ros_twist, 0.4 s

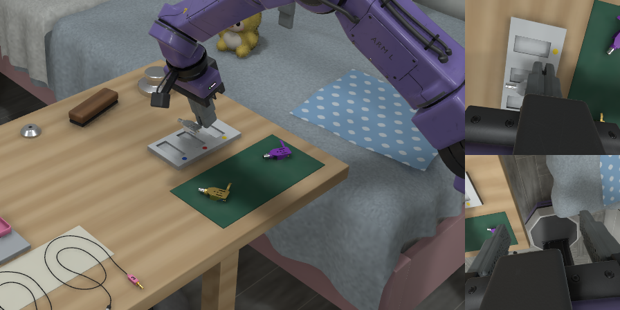R 563 6 198, 0 0 -100, 0 -100 0, 94. L 577 242 57, -1 -34 -94, -100 -2 1, 3. Camera -255 1076 821, 55 -60 -58, -71 -70 5

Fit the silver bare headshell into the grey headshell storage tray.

right_twist: {linear: {x: 0.000, y: 0.000, z: 0.000}, angular: {x: 0.00, y: 0.00, z: 0.00}}
right_gripper: {position: 0.094}
left_twist: {linear: {x: -0.005, y: -0.016, z: -0.039}, angular: {x: 0.03, y: 0.01, z: -0.02}}
left_gripper: {position: 0.000}
